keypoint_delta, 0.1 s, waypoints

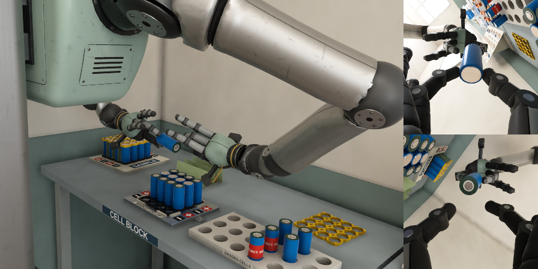R -9 301 1057, -70 8 71, -54 -71 -45, 38, tips 0 -29 144, 23 88 140, 0 26 146, -23 90 140. L -102 304 1140, 72 9 -68, 42 73 54, 27, tips 0 23 145, 23 -79 145, 0 -21 146, -23 -79 145. Base. Camera 511, 1 25 97, 100 -5 0

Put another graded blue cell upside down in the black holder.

R542478462524574480497567492t500496500i500514490m500504500r500511492 L502472469488554521515579529t500488496i500501501m500518494r500501501 B500500500
